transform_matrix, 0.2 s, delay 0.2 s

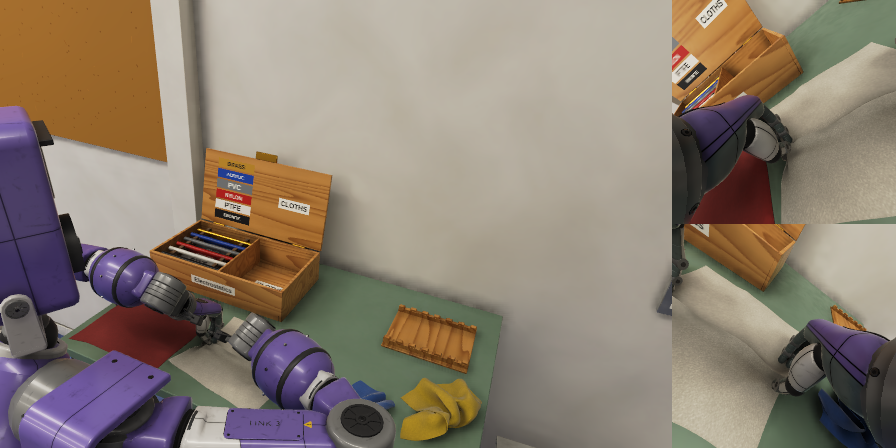R 459 -214 15, -1 0 -100, 100 -9 -1, 27, tips 15 25 125, 20 67 126, 4 67 125, -13 66 122. L 486 -8 15, 0 0 -100, -100 4 0, 0, tips 16 -47 121, 22 -57 125, 4 -54 123, -13 -52 121. Base. Camera -201 -588 787, 83 33 -46, 40 -91 6
right matrix: 0.090 0.996 -0.005 0.459 0.996 -0.090 0.004 -0.214 0.003 -0.006 -1.000 0.015; gripper: 0.027; thumb: 0.015 0.025 0.125; index: 0.020 0.067 0.126; middle: 0.004 0.067 0.125; ring: -0.013 0.066 0.122
left matrix: -0.041 -0.999 0.001 0.486 -0.999 0.041 0.000 -0.008 0.000 -0.001 -1.000 0.015; gripper: 0.000; thumb: 0.016 -0.047 0.121; index: 0.022 -0.057 0.125; middle: 0.004 -0.054 0.123; ring: -0.013 -0.052 0.121
base: 0.000 0.000 0.000

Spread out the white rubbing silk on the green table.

right matrix: 0.091 0.996 -0.008 0.459 0.996 -0.091 0.003 -0.215 0.002 -0.008 -1.000 0.012; gripper: 0.010; thumb: 0.015 0.034 0.125; index: 0.021 0.057 0.126; middle: 0.004 0.059 0.125; ring: -0.013 0.056 0.122
left matrix: -0.041 -0.999 -0.002 0.487 -0.999 0.041 0.003 -0.007 -0.003 0.002 -1.000 0.012; thumb: 0.017 -0.062 0.114; index: 0.020 -0.044 0.120; middle: 0.004 -0.051 0.122
